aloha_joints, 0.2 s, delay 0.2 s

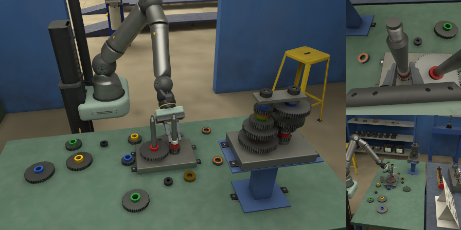R joints 9 37 -51 126 -4 -9 44, 305 -473 95, 7 -71 -70, -99 -11 0, 27. Torso joints 476. Base. Camera 170 -1362 797, 12 83 -55, 99 -16 -2
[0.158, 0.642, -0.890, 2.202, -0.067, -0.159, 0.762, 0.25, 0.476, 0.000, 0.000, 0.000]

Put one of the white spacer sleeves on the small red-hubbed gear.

[0.175, 0.665, -0.869, 2.203, -0.060, -0.183, 0.769, 0.00, 0.476, 0.000, 0.000, 0.000]
